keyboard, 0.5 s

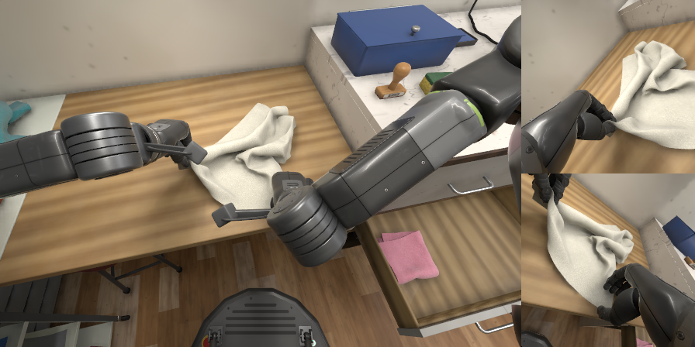R 42 444 206, 0 100 3, 3 -3 100, 33, tips 15 22 125, 21 70 125, 4 70 125, -12 71 122, -27 73 109. L -160 395 296, 1 100 9, -11 9 -99, 0, tips 13 -40 125, 22 -51 126, 2 -50 126, -13 -47 122, -28 -49 109. Base. Head 0 48. Camera 1260, 0 84 55, 100 0 0

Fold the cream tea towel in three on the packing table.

R> w4 x18 thumb -1 5 0 index 0 -8 0 middle 0 -8 0 ring 0 -9 0 little 0 -8 0
